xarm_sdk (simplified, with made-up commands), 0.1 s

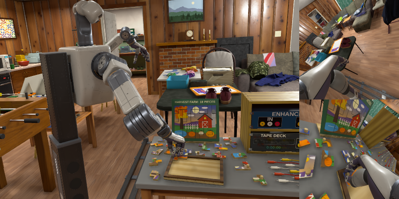R 331 -304 35, 2 1 -100, 99 -11 2, 4, tips 15 38 125, 24 57 126, 6 57 125, -10 42 58, -22 42 52. L 550 296 446, 0 0 -100, -100 0 0, 96, tips 15 12 123, 21 -106 124, 4 -106 125, -13 -107 122, -28 -104 102. Base. Camera -388 -1172 611, 54 80 -25, 82 -57 -6
right.set_servo_cartesian([330.7, -303.9, 34.8, 179.0, -0.7, 83.5])
right.set_gripper_position(38)
right.move_thumb(14.9, 37.8, 124.8)
right.move_index(24.2, 57.0, 125.8)
right.move_middle(6.1, 57.0, 125.3)
right.move_ring(-10.4, 41.7, 57.9)
right.move_little(-21.8, 41.7, 52.4)
left.set_servo_cartesian([550.5, 295.6, 446.4, -180.0, 0.0, -90.0])
left.set_gripper_position(850)
left.move_thumb(15.1, 12.0, 123.1)
left.move_index(21.1, -105.7, 124.2)
left.move_middle(4.0, -106.2, 125.3)
left.move_ring(-12.5, -106.9, 121.5)
left.move_little(-28.1, -104.4, 102.2)
base.move(0.0, 0.0, 0.0)

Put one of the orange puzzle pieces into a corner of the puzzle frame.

right.set_servo_cartesian([329.7, -304.1, 36.8, 179.1, -0.6, 83.5])
right.set_gripper_position(128)
right.move_thumb(14.9, 30.8, 124.8)
right.move_index(24.2, 63.0, 125.8)
right.move_middle(6.1, 63.0, 125.3)
right.move_ring(-10.4, 41.7, 59.9)
right.move_little(-21.1, 40.9, 52.9)
left.set_servo_cartesian([550.6, 295.6, 446.4, -180.0, 0.0, -90.0])
base.move(-0.1, 0.0, 0.0)
